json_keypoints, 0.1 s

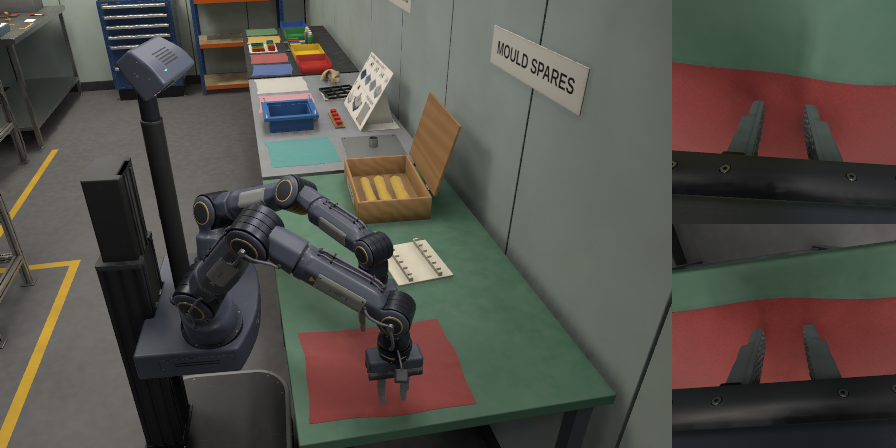R 478 -481 33, 0 0 -100, -100 -4 0, 35. L 469 -257 36, -1 1 -100, 100 4 -1, 35. Base. Camera 292 -1295 948, 8 86 -51, 99 -10 -2
{"right": {"points": [477.3, -481.3, 153.3, 505.1, -479.6, 33.4, 450.2, -481.8, 33.2]}, "left": {"points": [469.3, -257.4, 155.8, 496.2, -255.6, 35.7, 441.0, -258.0, 36.0]}, "base": [0.0, 0.0, 0.000]}

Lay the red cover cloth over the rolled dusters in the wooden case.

{"right": {"points": [477.1, -480.9, 149.5, 505.0, -479.3, 29.6, 450.1, -481.5, 29.4]}, "left": {"points": [468.6, -260.2, 148.7, 495.8, -258.9, 28.6, 440.6, -261.2, 28.8]}, "base": [0.0, 0.1, 0.000]}
